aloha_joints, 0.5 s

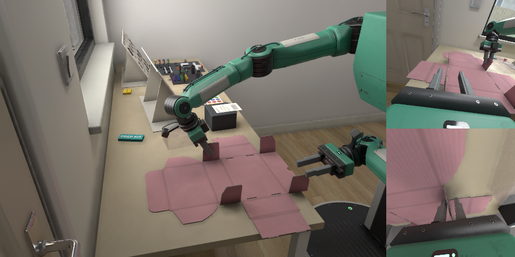R joints 81 4 -99 30 107 -103 26, 702 -112 42, -48 0 -88, 0 -100 -1, 20. L joints 58 37 -112 134 -38 -104 102, 467 123 87, 99 -1 -14, -1 -100 1, 40. Torso joints 592. Base. Camera 930 758 625, -17 -86 -48, -98 21 -3
[1.005, 0.649, -1.961, 2.335, -0.661, -1.813, 1.773, 0.36, 1.415, 0.069, -1.728, 0.529, 1.862, -1.795, 0.461, 0.18, 0.592, 0.000, 0.000, 0.000]

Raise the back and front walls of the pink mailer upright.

[0.916, 0.633, -1.964, 2.227, -0.746, -1.770, 1.810, 0.36, 1.416, 0.070, -1.727, 0.530, 1.862, -1.796, 0.462, 0.18, 0.592, 0.000, 0.000, 0.000]
